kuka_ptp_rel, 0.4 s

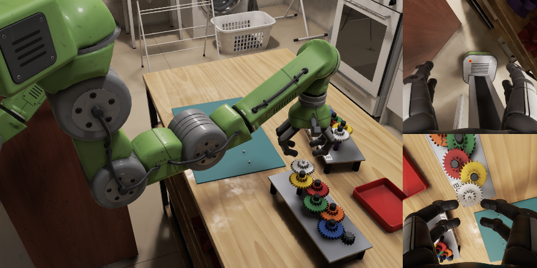R joints 36 4 75 36 116 152 -34, 470 -475 143, 0 0 -100, -41 91 0, 34, tips 18 -25 131, 18 25 131, -18 25 131, -18 -25 131. L joints -12 -50 87 81 105 165 -153, 363 138 106, 0 0 -100, 0 -100 0, 126, tips 18 74 147, 18 -74 147, -18 -74 147, -18 74 147. Torso joints 739. Base. Camera -285 -589 762, 70 37 -61, 44 -90 -4

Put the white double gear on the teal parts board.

R: PTP_REL {A1 -0.41, A2 -1.52, A3 -2.39, A4 2.07, A5 3.23, A6 -4.40, A7 -4.02}
R: GRIP(34.2)
